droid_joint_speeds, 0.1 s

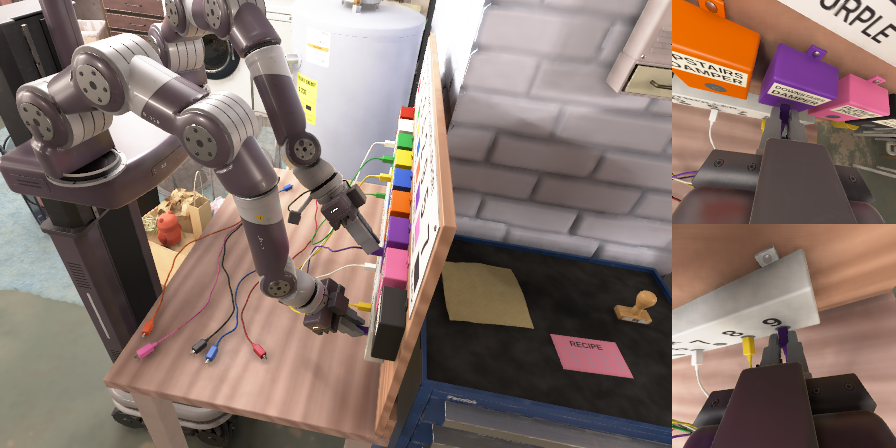R joints 11 59 36 74 -32 -35 29, 580 -221 88, 69 18 -70, 0 -97 -25, 13. L joints -38 49 17 76 70 -17 -32, 581 -145 253, 70 -18 -69, -1 -97 25, 13. Torso joints 843. Base. Camera 567 -735 769, -8 77 -63, 98 17 8

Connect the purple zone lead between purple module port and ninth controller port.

[-0.01, 0.02, -0.01, -0.02, 0.00, 0.02, 0.01, 1.00, 0.01, 0.02, -0.01, -0.01, 0.01, 0.01, -0.01, 1.00, 0.000, 0.000, 0.000, 0.00]
